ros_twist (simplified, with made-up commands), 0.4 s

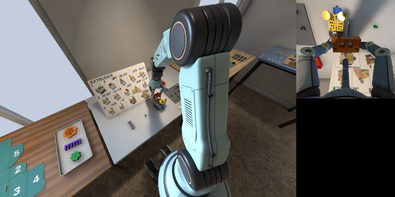R 406 -165 910, 1 1 -100, 45 89 1, 65, tips 0 -44 147, 38 25 147, -27 16 144. Base. Head -36 51. Camera 37 165 1463, 51 -37 -78, -59 -81 0

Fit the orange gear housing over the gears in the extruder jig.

twist: {linear: {x: -0.001, y: -0.053, z: -0.025}, angular: {x: 0.00, y: 0.01, z: -0.14}}
gripper: {position: 0.055}
thumb: {thumb_x: 0.000, thumb_y: -0.015, thumb_z: 0.001}
index: {index_x: 0.021, index_y: 0.012, index_z: 0.004}
middle: {middle_x: -0.016, middle_y: 0.011, middle_z: 0.003}
cmd_vel: {linear: {x: 0.000, y: 0.000}, angular: {z: 0.000}}
head: {pan: 0.00, tilt: 0.00}
